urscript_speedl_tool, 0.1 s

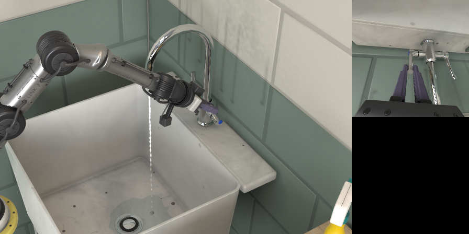R 111 1016 1267, 56 67 49, -60 -8 80, 13. Camera 1443, 1 64 77, 100 -1 0

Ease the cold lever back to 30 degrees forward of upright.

speedl(in_tool([0.000, 0.000, 0.000, 0.00, 0.00, 0.00]), a=5)
rq_move(228)
